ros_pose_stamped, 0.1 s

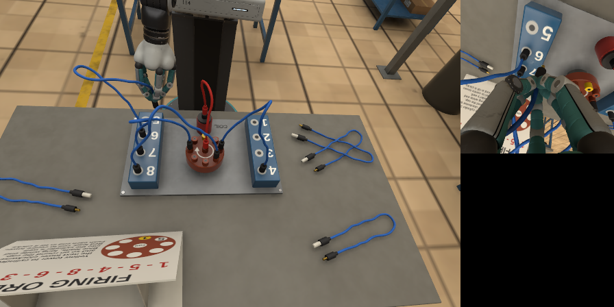R 531 -102 1000, 30 -10 -95, 51 86 8, 4, tips 0 -10 147, 8 -3 147, 5 7 147, -7 9 148, -11 -4 148. Base. Camera 1055 63 1537, -54 9 -84, -2 99 12
pose: {position: {x: 0.5307, y: -0.1020, z: 0.9997}, orientation: {x: 0.267, y: 0.950, z: -0.006, w: 0.162}}
gripper: {position: 0.0039}
thumb: {thumb_x: 0.0000, thumb_y: -0.0096, thumb_z: 0.1475}
index: {index_x: 0.0080, index_y: -0.0025, index_z: 0.1465}
middle: {middle_x: 0.0052, middle_y: 0.0073, middle_z: 0.1473}
ring: {ring_x: -0.0071, ring_y: 0.0088, ring_z: 0.1484}
little: {little_x: -0.0112, little_y: -0.0043, little_z: 0.1482}
base: {forward: 0.0000, left: 0.0000, turn_left: 0.000}

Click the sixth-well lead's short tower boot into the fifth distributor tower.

pose: {position: {x: 0.5447, y: -0.0744, z: 1.0105}, orientation: {x: 0.194, y: 0.966, z: 0.003, w: 0.170}}
gripper: {position: 0.0000}
thumb: {thumb_x: 0.0000, thumb_y: -0.0012, thumb_z: 0.1429}
index: {index_x: 0.0006, index_y: -0.0003, index_z: 0.1422}
middle: {middle_x: -0.0007, middle_y: -0.0008, middle_z: 0.1415}
ring: {ring_x: 0.0011, ring_y: -0.0012, ring_z: 0.1419}
little: {little_x: -0.0009, little_y: 0.0000, little_z: 0.1419}
base: {forward: -0.0001, left: -0.0001, turn_left: 0.000}
